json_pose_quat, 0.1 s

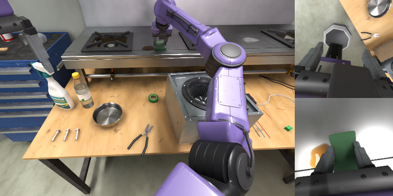R 571 -670 278, 35 -36 -87, -71 -71 0, 47. L 421 -52 441, 0 0 -100, 0 -100 0, 94. Camera 106 -61 585, 49 -53 -69, -74 -68 0
{"right": {"position": [0.571, -0.670, 0.278], "rotation": [0.101, 0.892, -0.371, 0.239], "gripper": 0.047}, "left": {"position": [0.421, -0.052, 0.441], "rotation": [0.000, 1.000, 0.000, 0.000], "gripper": 0.094}}

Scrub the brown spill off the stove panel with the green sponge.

{"right": {"position": [0.579, -0.663, 0.269], "gripper": 0.046}}
